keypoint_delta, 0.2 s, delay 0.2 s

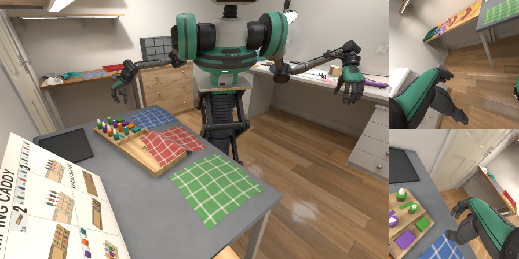R -428 395 970, 0 100 1, -91 0 41, 37, tips 14 20 124, 24 73 125, 6 73 125, -10 40 66, -21 40 59. L 683 322 806, 0 100 0, 23 0 97, 96, tips 15 12 123, 21 -106 124, 4 -106 125, -13 -107 122, -28 -104 102. Base. Camera 512, -1 52 85, 100 2 0

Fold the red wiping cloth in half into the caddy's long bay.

R500500500496500502505500498i500500500m500500500r500500500l500500499 L500500500 B490519404
